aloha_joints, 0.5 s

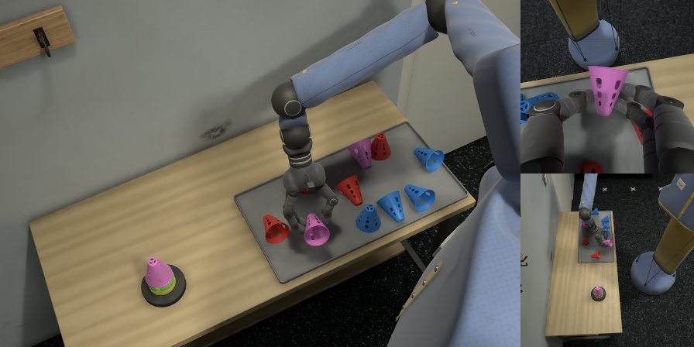R joints 67 52 -99 101 -68 9 89, 553 -269 122, -37 30 -88, 68 73 -3, 38, tips 0 -33 176, 15 32 178, -15 23 178. Torso joints 891. Base. Camera 56 487 1570, 39 -45 -80, -82 -57 -8
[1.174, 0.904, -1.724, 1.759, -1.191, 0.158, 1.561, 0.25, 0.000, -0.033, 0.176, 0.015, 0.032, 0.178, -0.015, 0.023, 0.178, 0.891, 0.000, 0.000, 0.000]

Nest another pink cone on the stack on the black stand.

[1.207, 0.868, -1.722, 1.771, -1.197, 0.136, 1.584, 0.15, 0.000, -0.024, 0.174, 0.015, 0.025, 0.177, -0.015, 0.016, 0.176, 0.893, 0.000, 0.000, 0.000]
